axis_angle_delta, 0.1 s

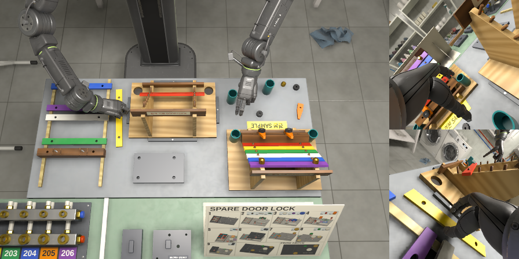R 499 -99 28, -1 3 -100, -7 100 3, 34, tips 13 16 105, 19 62 106, 6 62 105, -8 33 56, -18 33 50. L 513 371 152, 10 0 -100, -98 20 -10, 81, tips 13 11 103, 20 -89 104, 6 -90 105, -8 -33 56, -18 -33 50. Base. Camera 1010 196 1246, -34 1 -94, 1 100 0

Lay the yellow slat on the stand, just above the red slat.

right position: 0.0 0.1 -1.5; rotation: 0.18 -0.98 -0.09 0.4; gripper: 3.4; thumb: 0.0 0.0 0.0; index: 0.0 0.0 0.0; middle: 0.0 0.0 0.0; little: 0.0 0.0 0.0
left position: 0.0 0.0 0.0; thumb: 0.0 0.0 0.0; index: 0.0 0.0 0.0; ring: 0.0 0.0 0.0; little: 0.0 0.0 0.0
base: 0.0 0.0 0.0
